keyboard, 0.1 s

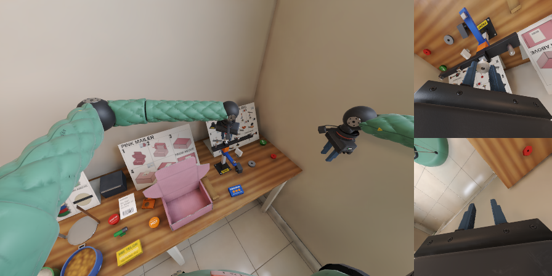R 546 536 443, -2 100 0, 8 0 100, 34. L 107 575 602, 5 98 21, -95 -2 30, 28. Base. Camera 863, 0 69 72, 100 0 0

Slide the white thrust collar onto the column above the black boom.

L> x28
